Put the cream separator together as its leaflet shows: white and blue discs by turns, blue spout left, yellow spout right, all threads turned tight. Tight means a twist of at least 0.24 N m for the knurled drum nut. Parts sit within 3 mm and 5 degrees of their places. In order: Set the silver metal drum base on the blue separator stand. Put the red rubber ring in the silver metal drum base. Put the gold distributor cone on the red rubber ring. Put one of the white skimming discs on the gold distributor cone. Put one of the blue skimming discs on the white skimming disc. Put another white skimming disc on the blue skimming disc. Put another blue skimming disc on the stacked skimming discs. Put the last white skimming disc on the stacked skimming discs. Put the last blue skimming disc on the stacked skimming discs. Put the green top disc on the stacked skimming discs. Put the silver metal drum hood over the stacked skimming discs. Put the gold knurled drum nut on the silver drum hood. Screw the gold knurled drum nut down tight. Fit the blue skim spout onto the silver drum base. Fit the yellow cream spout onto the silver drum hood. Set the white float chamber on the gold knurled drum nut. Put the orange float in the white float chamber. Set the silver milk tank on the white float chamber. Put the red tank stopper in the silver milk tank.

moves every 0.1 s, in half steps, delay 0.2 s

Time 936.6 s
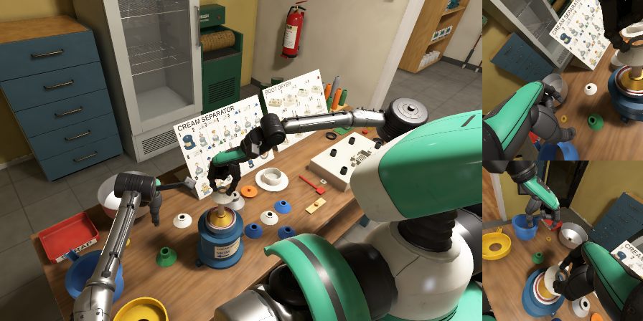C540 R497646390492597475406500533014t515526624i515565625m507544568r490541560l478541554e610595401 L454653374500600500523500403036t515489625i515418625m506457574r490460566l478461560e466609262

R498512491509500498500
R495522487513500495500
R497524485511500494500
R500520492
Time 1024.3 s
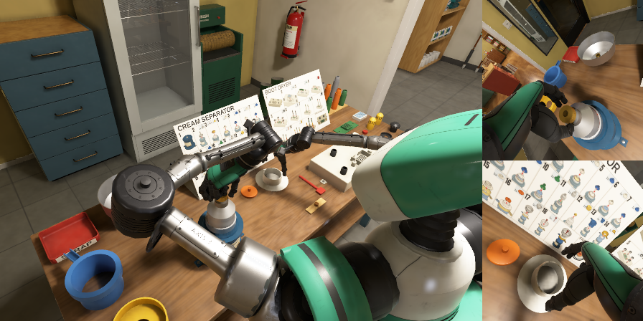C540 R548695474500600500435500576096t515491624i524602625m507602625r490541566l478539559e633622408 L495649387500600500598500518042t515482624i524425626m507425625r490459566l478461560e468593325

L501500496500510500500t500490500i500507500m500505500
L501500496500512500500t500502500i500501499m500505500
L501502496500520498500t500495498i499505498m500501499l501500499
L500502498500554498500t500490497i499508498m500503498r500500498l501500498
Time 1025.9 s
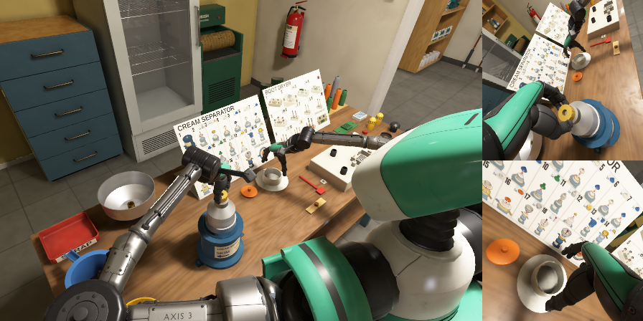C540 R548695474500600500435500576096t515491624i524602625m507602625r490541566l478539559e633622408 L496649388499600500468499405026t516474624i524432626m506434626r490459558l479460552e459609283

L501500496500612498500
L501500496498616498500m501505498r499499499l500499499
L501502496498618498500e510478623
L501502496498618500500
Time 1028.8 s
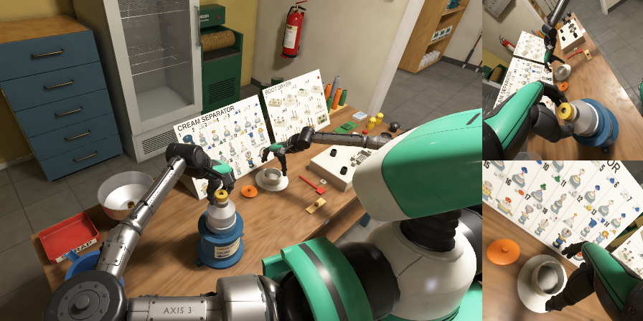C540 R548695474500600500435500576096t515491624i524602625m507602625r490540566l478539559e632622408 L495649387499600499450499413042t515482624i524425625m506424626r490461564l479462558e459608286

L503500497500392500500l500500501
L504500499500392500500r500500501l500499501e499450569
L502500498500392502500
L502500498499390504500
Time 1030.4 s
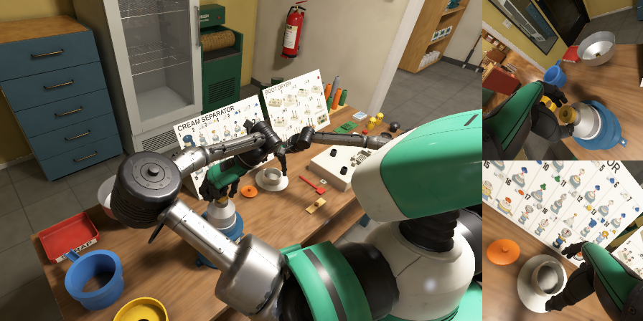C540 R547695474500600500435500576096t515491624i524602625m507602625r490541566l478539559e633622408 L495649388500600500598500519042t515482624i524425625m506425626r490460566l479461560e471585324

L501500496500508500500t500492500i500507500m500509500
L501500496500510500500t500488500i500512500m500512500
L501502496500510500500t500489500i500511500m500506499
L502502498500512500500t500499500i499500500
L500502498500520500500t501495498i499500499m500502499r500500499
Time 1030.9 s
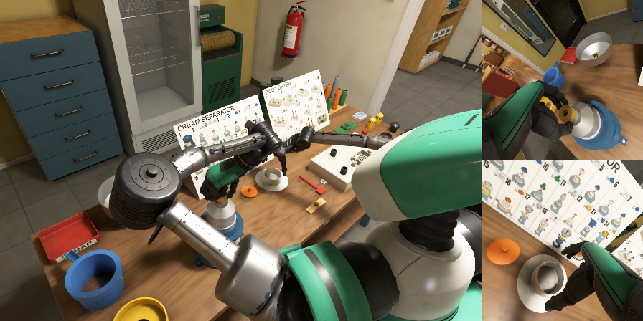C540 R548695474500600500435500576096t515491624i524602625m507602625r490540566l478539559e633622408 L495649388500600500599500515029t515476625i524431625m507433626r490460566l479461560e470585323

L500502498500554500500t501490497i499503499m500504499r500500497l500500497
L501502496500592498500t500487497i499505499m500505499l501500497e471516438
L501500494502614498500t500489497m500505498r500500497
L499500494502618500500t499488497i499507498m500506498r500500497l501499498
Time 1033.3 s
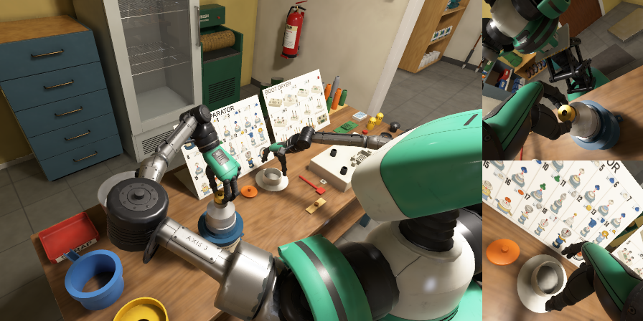C540 R548695474500600500435500576096t515491624i524602625m507602625r490540566l478539559e633622408 L496649388500600500429500570027t513474624i524432625m507433625r490457556l478458551e466598324

hold
L501502496500494502500t502490498i500504499m500505499
L501502496500484502500t501496500i500502500m500502500
L499502496500450500500t500501500i500499500m500499500e494502490
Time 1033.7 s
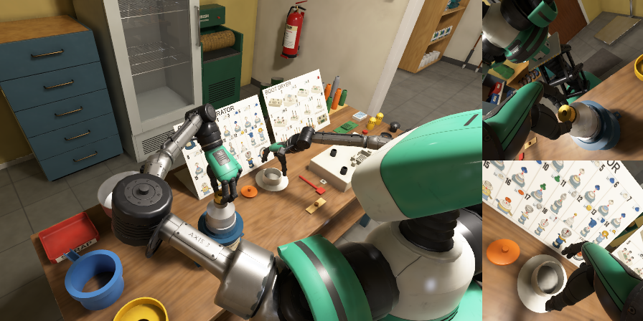C540 R548695474500600500435500576096t515491624i524602625m507602625r490541566l478539559e633622408 L496649388501600501435500576027t513475625i524433625m506434625r490457556l478458551e467599326

L499502496500416500500t500501500
L499502496500396500500t501502500i500498500m500498500
L499500496500390500500t501502500i500497500m500498500e478512432
L498498498500388498500t501504500i500495500m500495500r500501501l500500501
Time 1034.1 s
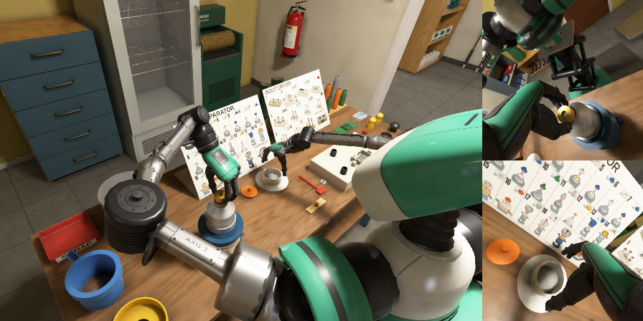C540 R548695474500600500435500576096t515491624i524602625m507602625r490540566l478539559e633622408 L496650388500600500415499553030t513477625i524432625m507432626r490457556l478458551e464599320

L500496498502388498500t501505500i500495500m500493499r500502504
L501502496502390498500t501503500m500494499r500501503l501502505
L501498496502390500500m500497499r500501506l500501503
L501498496500390498500m500501500r500501505
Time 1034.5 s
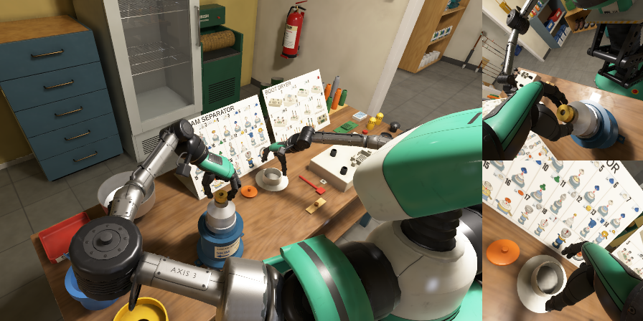C540 R548695474500600500435500576096t515491624i524602625m507602625r490540566l478539559e632621408 L495650388499600500402499481039t514481625i524427625m507426626r490458557l478458552e459602302

L503498497502390498500r500500504l501502503
L505498497502394498500r500500502l501501504
Re478514499 L505498497502396500500r500500502l501501503e501492496
L505500497500396500500
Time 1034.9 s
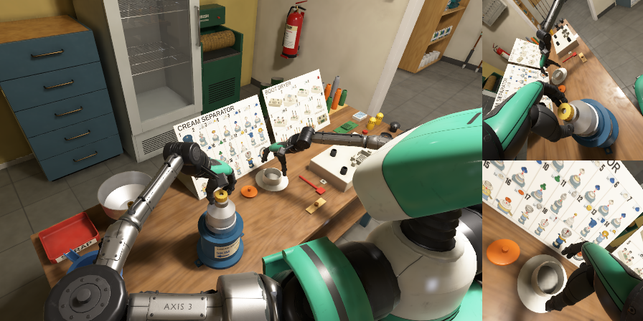C540 R548695474500600500435500576096t515491624i524602625m507602625r490541566l478539559e632621408 L495650387499600499442499418042t514482625i524425626m507424625r490459564l478460556e459607286

L502500498500396500500l500500501
L502500498500396500500r500500501e501450568
L502500498500394502500
L502500498500390502500
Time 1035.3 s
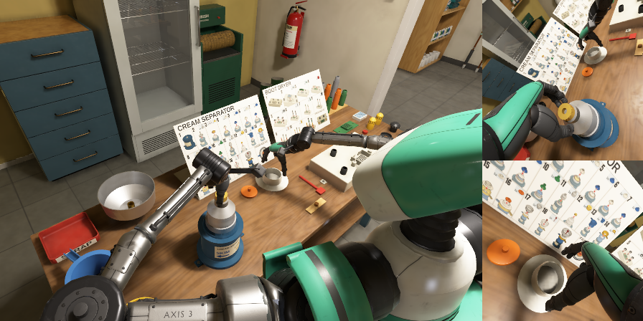C540 R548695474500600500435500576096t515491624i524602625m507602625r490540566l478539559e633621408 L495650387501600499511499401042t514482625i524425626m507425625r490459565l479461559e459606285

L504500499500390502500e526424625
L502502498498390502500
L501502496498390502500
L503504497496390501500e548462617
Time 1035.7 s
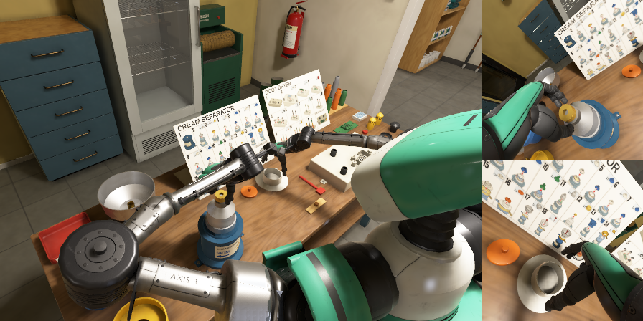C540 R548695474500600500435500576096t515491624i524602625m507602625r490540566l478539559e633622408 L495650388501600501575499434042t514482625i524425626m507425625r490459566l478461559e461594301

L503502497496394501500
L502500498498424502500
hold
hold
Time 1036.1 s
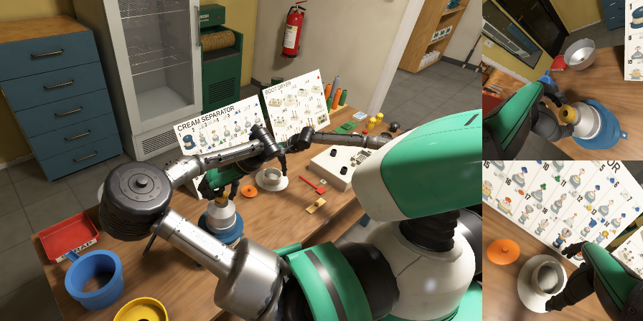C540 R548695474500600500435500576096t515491624i524602625m507602625r490540566l478539559e633622408 L495649388500600500600500503042t514482625i524425626m507425625r490459566l478461559e469586321

hold
hold
L502502498500504500500t501494500i500505500m500504500
L502502498500506500500t501488500i500511500m500510500
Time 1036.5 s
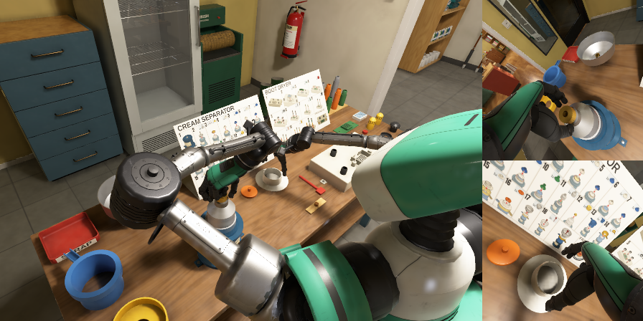C540 R548695474500600500435500576096t515491624i524602625m507602625r490540566l478539559e633622408 L495649387500600500598500518042t514482625i524425626m507425625r490459566l478461559e470585324

L503500497500510500500t500488500i500511500m500512500
L501500496500510500500t500497499i499500500m500500499r500500499
L501500496500512500500t500493498i499500499m500498499r500500497l501499498
L501500496500520500500t501491496i499501498
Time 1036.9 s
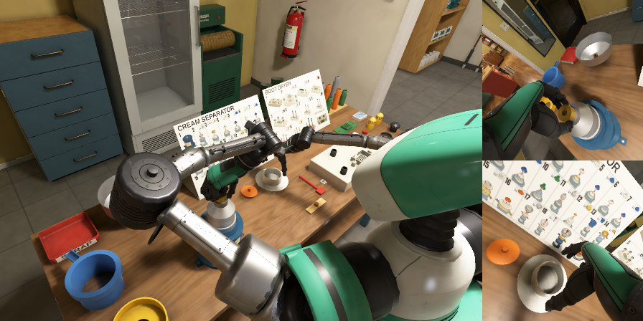C540 R548695474500600500435500576096t515491624i524602625m507602625r490540566l478539559e633622408 L496649388500600500599500515028t515476625i525433626m507433626r490459566l478461559e470586324

L501500496500554500500t500492497i499504498m499501499r500500497l501499497
L501500496500592500500t500490498i499508499m499506499r500500497e470518440
L501498496500614500500i499509499l500500498
L501498494502618498500t499490498r500500497l500500498
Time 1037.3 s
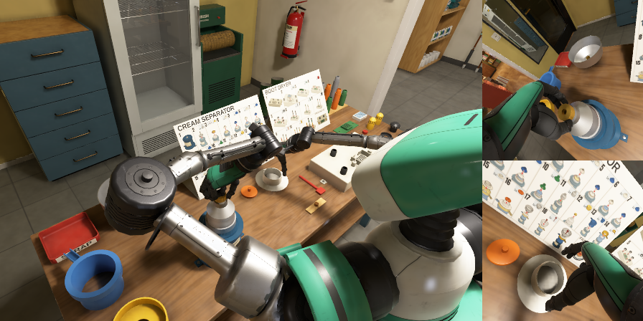C540 R548695474500600500435500576096t515491624i524602625m507602625r490540566l478539559e633622408 L496650388500600500600500496028t516474624i524430625m506430625r490459563l479460557e468586320

L501500496502618498500t499489497l500500498e468560397
L499498496502618498500t499488497r500499497l500499498
L501498496502616500500
L499498496502612498500r500499497l500499498
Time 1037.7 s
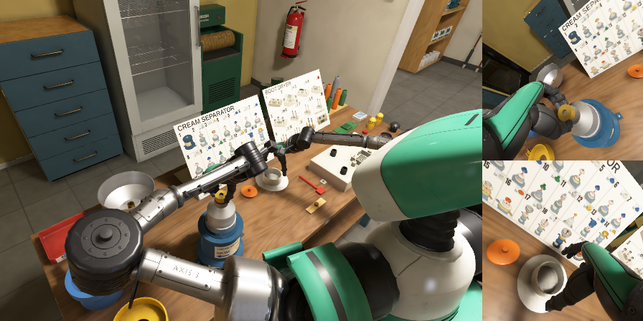C540 R547695474500600500435500576096t515491624i524602625m507602625r490540566l478539559e633622408 L496650388500600499568499426027t516474624i524432626m506433625r490459560l479460554e460595299

L499500496502608498500
L499500496502604498500
L499500496502604498500t500489498r500499499l500499499
L499500496500604498500
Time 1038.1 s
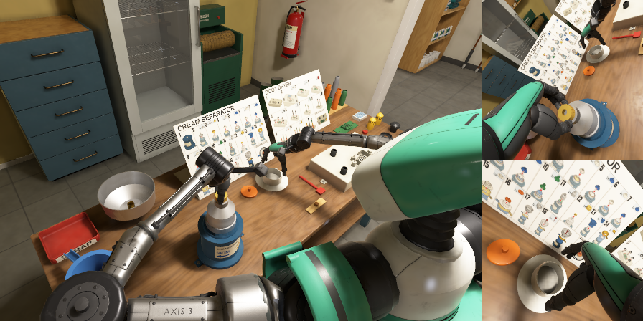C540 R548695474500600500435500576096t515491624i524602625m507602625r490541566l478539559e633622408 L496650388499600499496499400027t515474624i524431626m506432625r490458557l478459552e459607284

L498500498500608498500
L500500498500612498500
L503502497498616498500e504472610
L503502497498618498500
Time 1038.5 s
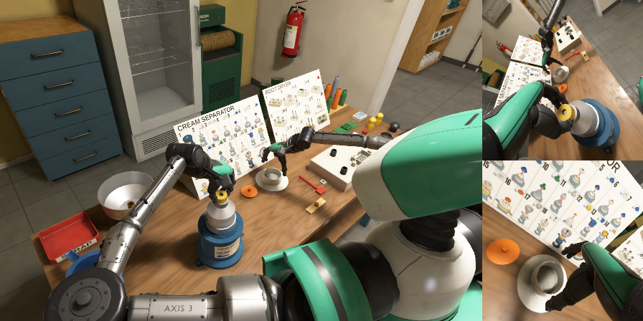C540 R548695474500600500435500576096t515491624i524602625m507602625r490541566l478539559e633622408 L495650388498600500431499428027t515473624i524431626m506432625r490458556l478458551e459606288

L503502497498618498500
L503502497498618500500e529484629
L503502495500618500500t500492498
L503502495500618500500t500493498i500507498m501504499e544482616
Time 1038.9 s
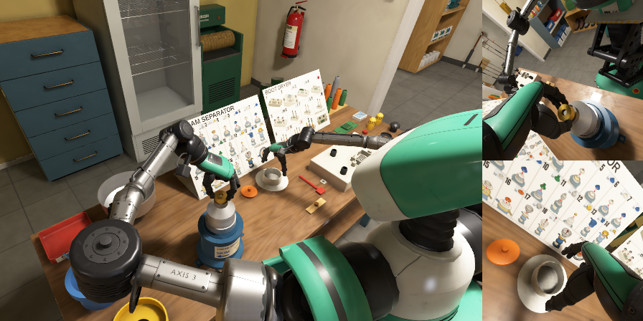C540 R548695474500600500435500576096t515491624i524602625m507602625r490540566l478539559e633622408 L495650388500600501400500500027t514473624i524431626m505432625r490458556l478458551e460602306

L501502494500598500500t501493498
L501502496498554502500t502491498
Lt502490498i499505499
L499502496500502500500t502491498i499504499m500502499
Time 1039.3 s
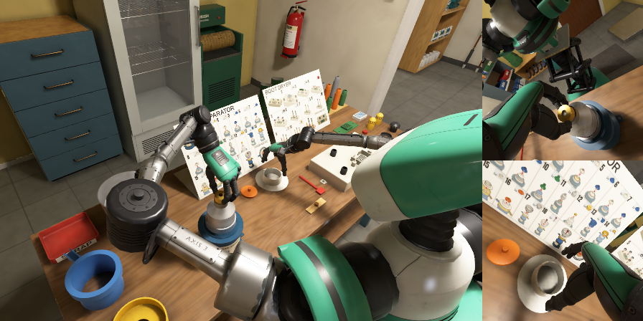C540 R548695474500600500435500576096t515491624i524602625m507602625r490541566l478539559e633622408 L496650388501600501429500570027t513475624i524433625m506432625r490458556l478458551e466599324

hold
Lt502490498i499505499m500503499
Lt502492499i499505499
L501502494500496502500t501497500i500502500m500501500
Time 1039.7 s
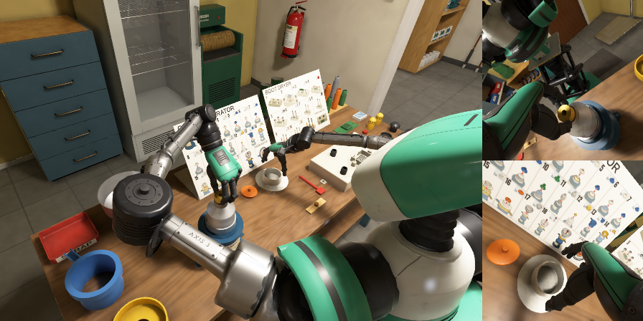C540 R548695474500600500435500576096t515491624i524602625m507602625r490540566l478539559e633622408 L496650388501600500435500576027t514475624i524432625m506432625r490458556l478458551e467599326

L501502494500488502500t500501500i500499500m500499500e507498514
L499502496500456500500t500501500
L499500496500418500500t500501500i500498500m500498500
L499500496500396500500t500502500i500497500m500497500e474512443
L499500496502390500500t500505500i500494500m500495500r500500501l500500501
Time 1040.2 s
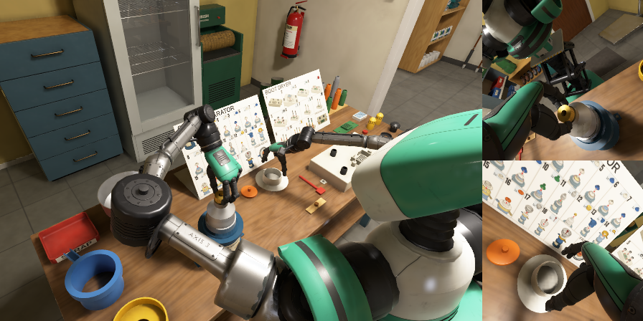C540 R548695474500600500435500576096t515491624i524602625m507602625r490540566l478539559e633622408 L496650388500600500426500568030t513476625i524431626m506431625r490458556l478458551e466598324

L499498496502390498500t501505500m500495500r500500503l501502503e482508424
L501498496502390498500r500501503l501503505
L501498496502390498500t501501500m500499500r500502507l500501503
L501500496500390500500l501502503
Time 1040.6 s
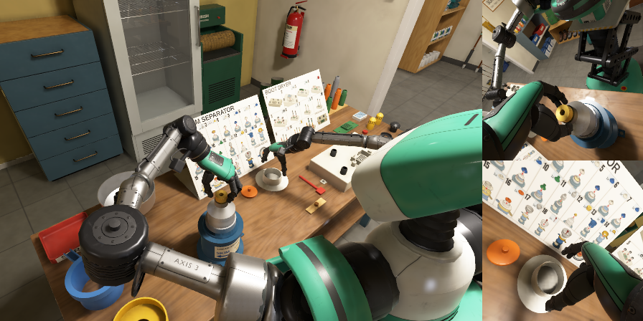C540 R547695474500600500435500576096t515491624i524602625m507602625r490540566l478539559e633622408 L495650387499600500400499502039t514480625i524426626m506426625r490458557l478458552e460601307

L501498496500390498500r500500504l501501503
L503498497502390498500r500500502
L503498497502392500500r500500502l500500502
L505498497502396500500e503494495
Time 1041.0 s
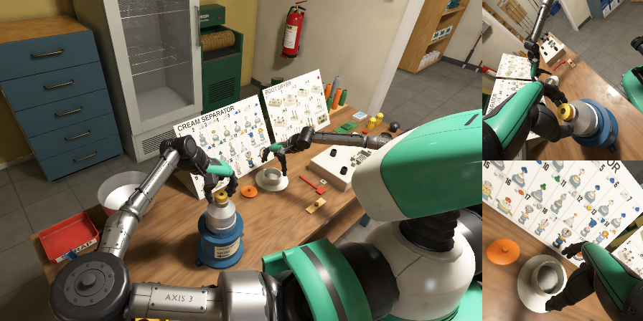C540 R548695474500600500435500576096t515491624i524602625m507602625r490540566l478539559e633622408 L495650387499600499426499432042t514481625i524425626m506424625r490460564l479461557e459605289

L505498497502398500500l500500501
L505500497502396500500
L502502498500394502500e499450567
L502502498500392502500
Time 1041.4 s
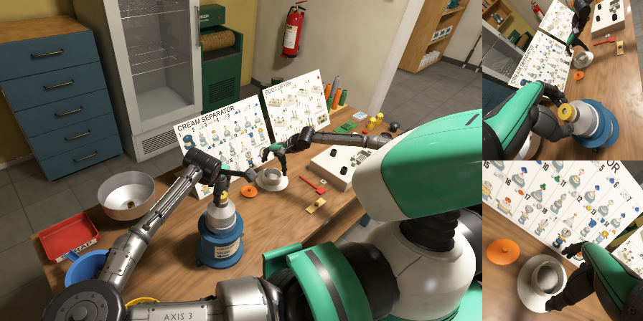C540 R548695474500600500435500576096t515491624i524602625m507602625r490540566l478539559e633621408 L495650387500600499491499400042t514481625i524425626m506424625r490460566l479461559e459607283

L500500500500392502500e515424610
L502500498500392502500
L502500498498390502500
L503502497498390502500e544444626
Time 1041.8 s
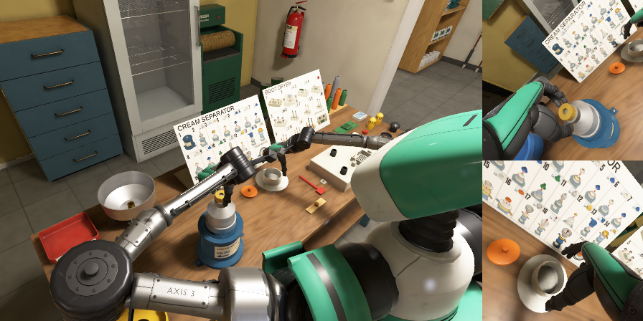C540 R548695474500600500435500576096t515491624i524602625m507602625r490540566l478539559e633622408 L495650387501600500560499420042t514481625i524425626m506424625r490460566l479461559e460598295

L502502498498390502500
L502500498498392502500
L503500497498420502500
L503500497498460502500
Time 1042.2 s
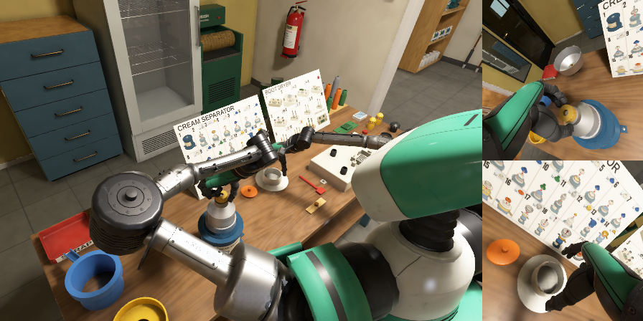C540 R548695474500600500435500576096t515491624i524602625m507602625r490540566l478539559e633622408 L495650388500600501599500483042t514481625i524425626m506424625r490460566l479461559e467587316

hold
hold
hold
L500502498500504500500t501496500i500505500m500504500
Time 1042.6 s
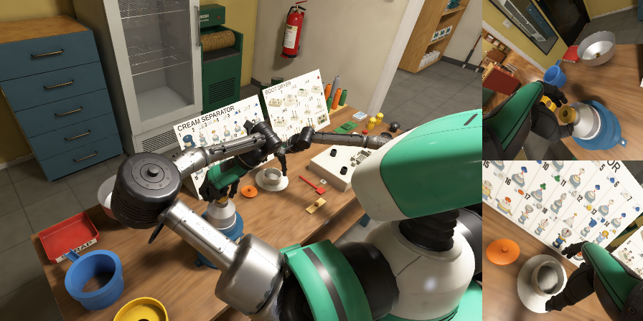C540 R548695474500600500435500576096t515491624i524602625m507602625r490540566l478539559e633622408 L496650388500600500598500519042t514481625i524425626m506424625r490460566l479461559e470586324

L500502498500508500500t501490500i500510500m500509500
L501502496500510500500t500488500i500512500m500512500
L503500497500512500500t500498499i499500499m500499499
L501502496500512500500t501496498i499500499m500497499r500500498l500499499e503498505
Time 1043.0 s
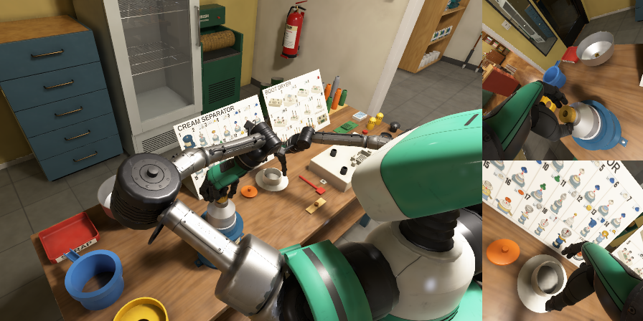C540 R548695474500600500435500576096t515491624i524602625m507602625r490540566l478539559e633622408 L495650388500600500599500517034t515478625i524430626m506429625r490460566l479461559e470586324

L500502498500520500500t501492497i499501498m500498498r500500497l501500497
L500500498500554498500t500495499l501500497
L501500496500592498500t500497500i500503500m500501501r500500497l501500497e469520438
L499500494502612498500i500504500m500501501r500500497
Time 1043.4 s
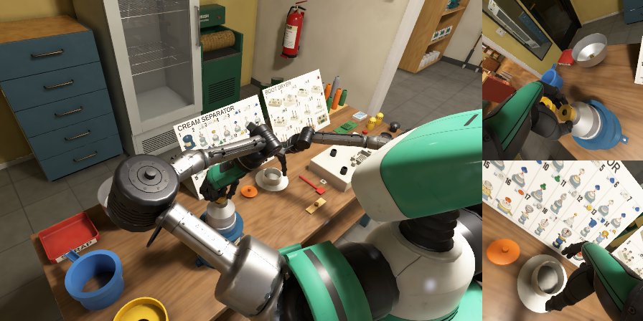C540 R548695474500600500435500576096t515491624i524602625m507602625r490541566l478539559e633622408 L496650388500600499600500507030t515475624i524431625m506430624r490459564l479461558e470586322

L499498494502618500500t499496499l500499498
L501498496502618500500t499494499i499504499m500502499r500500497l500499498e467560398
L501500496502618500500t499493498i499505499m500503499
L501500496502616498500t499492498i499506499r500499497l500499498
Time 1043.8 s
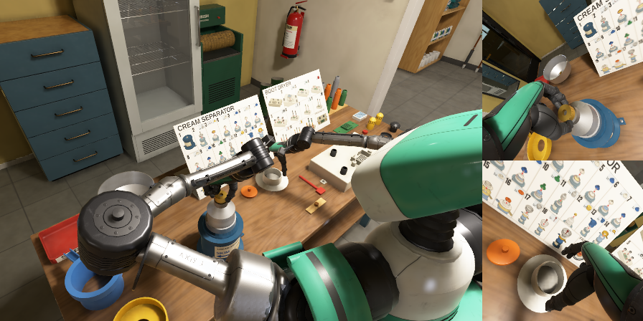C540 R548695474500600500435500576096t515491624i524602625m507602625r490540566l478539559e633622408 L496650388500600499581499442029t516475624i524431625m506431625r491460561l479460555e462592305

L499500496502614498500t499491498m500503499
L499498496504608499500r499499498l500499498
L498498498504604499500r499499499
L498500498502604498500i499507498r499499499l500499499e501488523
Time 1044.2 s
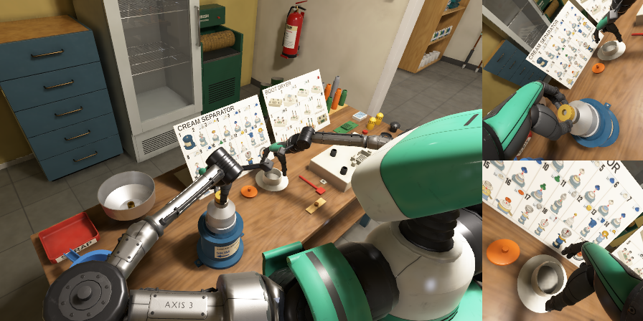C540 R548695474500600500435500576096t515491624i524602625m507602625r490541566l478539559e633622408 L496650388499600498514498401028t516474624i524431626m506431625r491459558l479459552e459605286

L498500498500604498500
L498500498500608498500
L500500498500612498500
L500500498500616498500
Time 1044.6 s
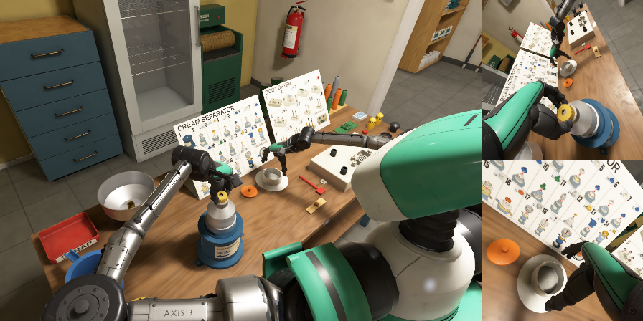C540 R548695474500600500435500576096t515491624i524602625m507602625r490540566l478539559e633622408 L496650388499600500445499416027t515474624i524431625m506431625r490458556l478458551e459606285

L503500497498618498500
L503502497498620498500
L503502497498620500500
L503502497500618500500e536486623
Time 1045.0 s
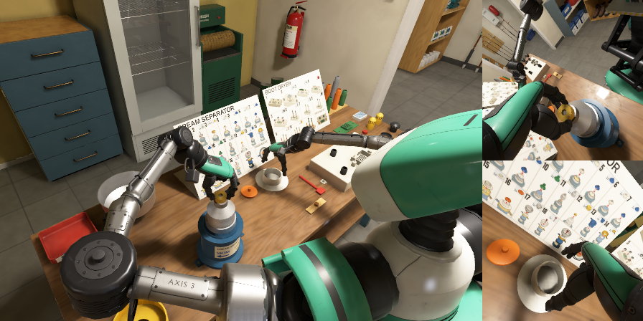C540 R548695474500600500435500576096t515491624i524602625m507602625r490540566l478539559e633622408 L495650388499600501402499480027t515473624i524431625m506431625r490458556l478458551e459602301

L503502495500618500500e544480614
L503500495500596500500
L503502495498554502500
hold
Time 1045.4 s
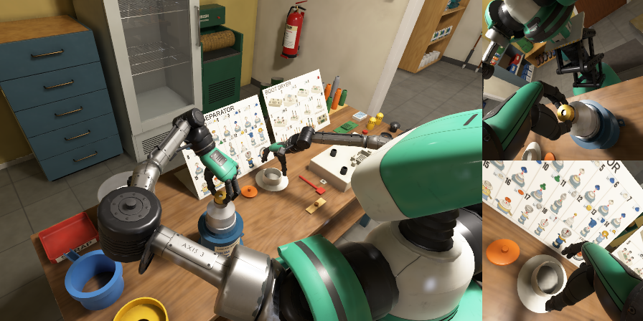C540 R548695474500600500435500576096t515491624i524602625m507602625r490541566l478539559e633622408 L495650388500600501419500558027t514474624i523432625m506431624r490458556l478458551e464599321

hold
L499500496500496500500t501493499i500504499r500499499
L501500496500486500500t501497500i500501500m500501500
L501502496500452500500t500501500i500499500m500499500r500501500e494504490
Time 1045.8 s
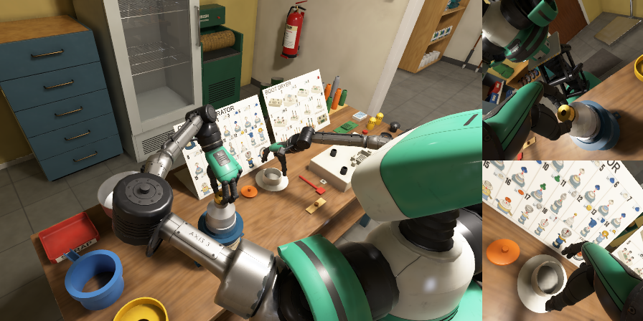C540 R548695474500600500435500576096t515491624i524602625m507602625r490540566l478539559e633622408 L496650388500600500435500576027t514474624i523432625m506431624r490458556l478458551e467598326

L499502496500416500500t500501500i500499500r500501500
L497500495500394500500t500502500i500498500m500498500
L499498496500390500500t501502500i500497500m500497500e479510428
L501498496502390500500t500504500i500496500m500496500
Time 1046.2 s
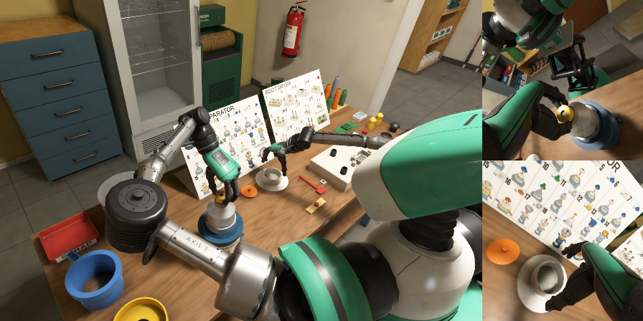C540 R548695474500600500435500576096t515491624i524602625m507602625r490541566l478539559e633622408 L496650388500600500415500553030t513476624i524431625m506430625r490458556l478458551e464599320

L500498498502390500500t500503500m500497500
L501502496502388498500t500503500i500498500r500500502l500501501
L500500498502388498500t501502500i500498500r500499504l500502504
L501498496502390498500r500501505l501503504
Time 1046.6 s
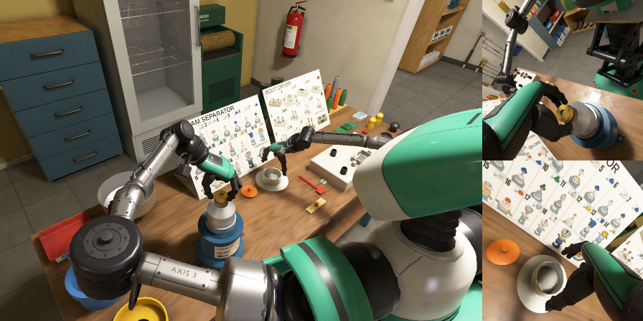C540 R548695474500600500435500576096t515491624i524602625m507602625r490540566l478539559e632621408 L495650387499600499402499481038t514479624i524427625m506426625r490458556l478458551e459602302

L503498497502392500500r500501503l501501505
L503498497502394500500r500502504l500500503
L505498497502394500500l500500503e503494495
L505498497502396500500r500501503l500501502
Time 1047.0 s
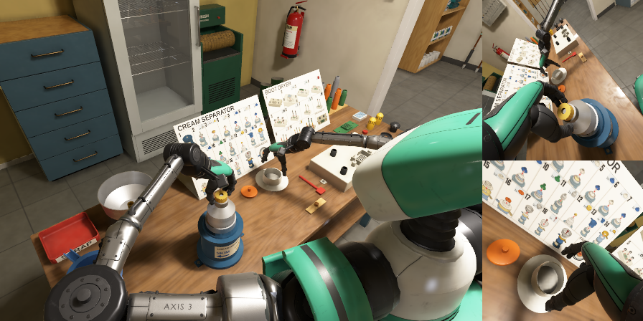C540 R547695474500600500435500576096t515491624i524602625m507602625r490541566l478539559e632621408 L495650387499600499442499419041t514481624i524425625m506425625r490459561l479461555e459607286

L503498497502396500500r500500502l500500502
L502500498500394500500l501500501e501450570
L502502498500392500500r500499501
L502500500500392502500e516422612
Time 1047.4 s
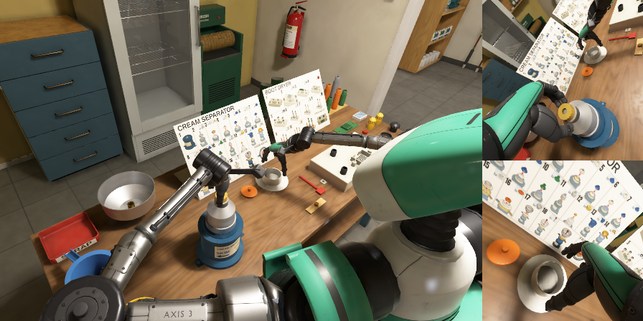C540 R548695474500600500435500576096t515491624i524602625m507602625r490540566l478539559e632621408 L495650387500600499511499401041t514481624i524425625m506425625r490460565l478461559e459606285

L502500498500392502500r500500501
L502500498500390502500
L502502498498390502500e544448626
L502502498498390502500
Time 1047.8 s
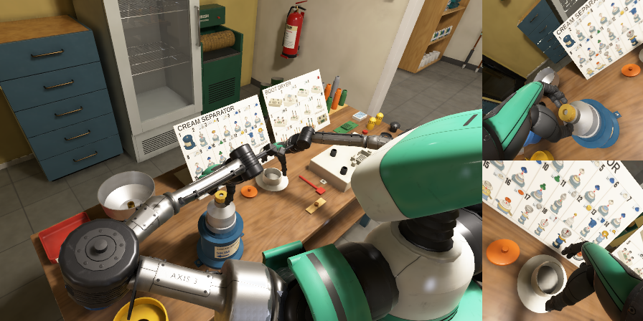C540 R548695474500600500435500576096t515491624i524602625m507602625r490540566l478539559e633622408 L495650388501600500575499434041t514481624i524425625m506425625r490460566l479461559e461594301

L502500498498392502500
L503502497498424502500
L503502497498464502500
hold
